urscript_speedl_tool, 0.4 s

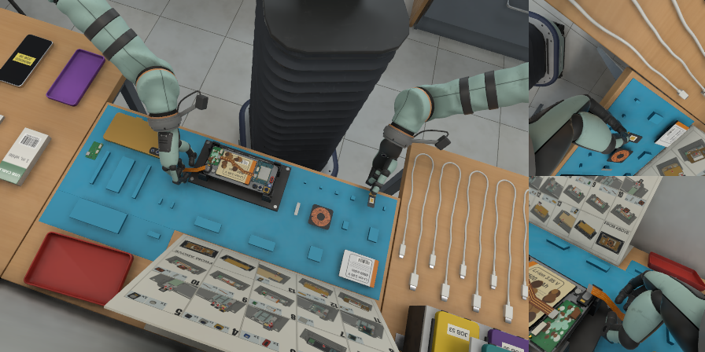R -111 705 281, 41 90 -13, -30 0 -95, 8, tips 15 25 90, 15 54 92, 5 36 63. L 292 684 238, -45 6 -89, 5 -99 -9, 0, tips 14 -35 104, 15 -44 105, 5 -38 52. Base. Camera 724, 7 93 36, 100 -8 0

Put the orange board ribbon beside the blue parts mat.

speedl(in_tool([-0.002, 0.002, 0.007, 0.00, 0.00, 0.00]), a=5) # right
rq_move(243) # right
set_thumb([0.000, 0.009, 0.000]) # right
set_index([-0.001, -0.010, 0.000]) # right
set_middle([0.000, 0.000, 0.000]) # right
speedl(in_tool([0.000, 0.000, 0.000, 0.00, 0.00, 0.00]), a=5) # left
rq_move(255) # left
set_thumb([0.000, 0.000, 0.000]) # left
set_index([0.000, 0.000, 0.000]) # left
set_middle([0.000, 0.000, 0.000]) # left
set_base([0.000, 0.000, 0.000])
